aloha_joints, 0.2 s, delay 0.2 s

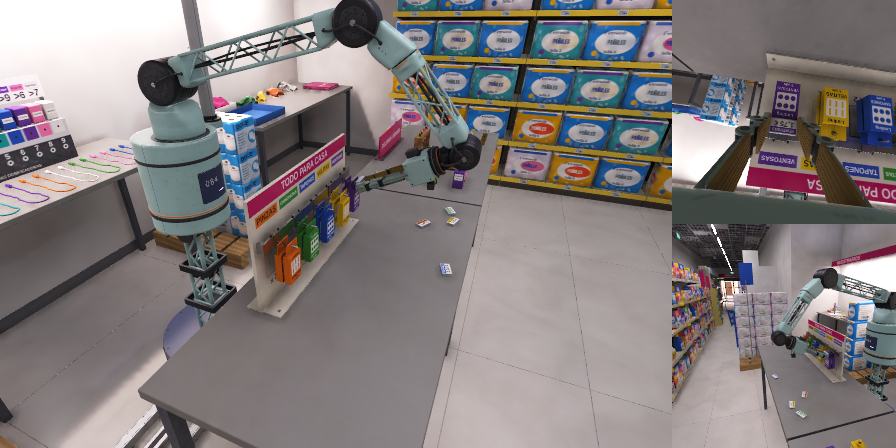R joints -9 71 70 9 102 6, 673 155 1047, -90 0 -44, 0 -100 -1, 53. Torso joints 340. Base. Camera 1068 -979 1574, -36 79 -50, 91 41 -1
[-0.161, 1.241, 1.226, 0.151, 1.780, 0.099, 0.30, 0.340, 0.000, 0.000, 0.000]

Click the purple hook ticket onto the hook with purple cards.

[-0.162, 1.236, 1.242, 0.151, 1.769, 0.097, 0.25, 0.340, 0.000, 0.000, 0.000]
